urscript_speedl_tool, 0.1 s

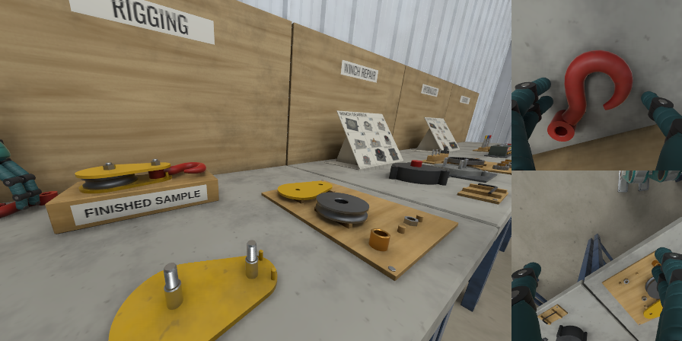R 385 -75 79, 0 100 0, -100 0 7, 126, tips 0 -75 146, 12 74 147, -12 74 147. L -565 157 343, 2 100 -1, -99 2 -11, 104, tips 0 61 146, 12 -60 147, -12 -60 146. Base. Head 4 14. Camera 176, 0 24 97, 100 0 0

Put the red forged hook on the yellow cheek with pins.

speedl(in_tool([0.000, 0.000, 0.000, 0.00, 0.00, 0.00]), a=5) # right
rq_move(0) # right
set_thumb([0.000, 0.000, 0.000]) # right
set_index([0.000, 0.000, 0.000]) # right
set_middle([0.000, 0.000, 0.000]) # right
speedl(in_tool([-0.001, 0.002, 0.031, 0.00, 0.00, 0.00]), a=5) # left
rq_move(72) # left
set_thumb([0.000, -0.065, 0.000]) # left
set_index([0.000, 0.056, 0.000]) # left
set_middle([0.000, 0.061, 0.000]) # left
set_base([0.000, 0.000, 0.00])
set_head([0.00, 0.00])
